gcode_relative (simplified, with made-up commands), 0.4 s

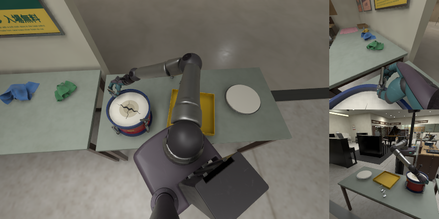R 624 120 196, -19 58 -79, 96 27 -3, 31, tips 15 24 124, 23 69 125, 7 69 125, -10 42 56, -22 42 51. Base. Head -33 63. Camera -4 119 1020, 37 -24 -90, -54 -84 0

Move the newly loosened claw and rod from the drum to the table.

G91 G1 X-0.1 Y0.2 Z27.0 A0.0 B0.0 C0.0 S16.0
